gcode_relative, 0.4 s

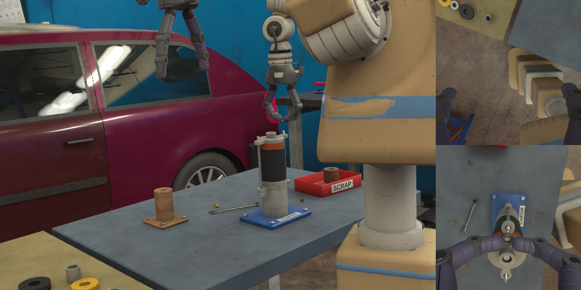R 303 -253 246, 0 0 -100, -92 39 0, 9, tips 0 -14 130, 0 12 130. L 301 239 426, 0 0 -100, 0 -100 0, 126, tips 0 75 146, 0 -74 147. Base. Camera -159 1047 470, 44 -88 -19, -90 -43 -7

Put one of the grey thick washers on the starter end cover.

T1 G91 G1 X0.0 Y1.6 Z-14.3 A0.0 B0.0 C0.0 S0.0
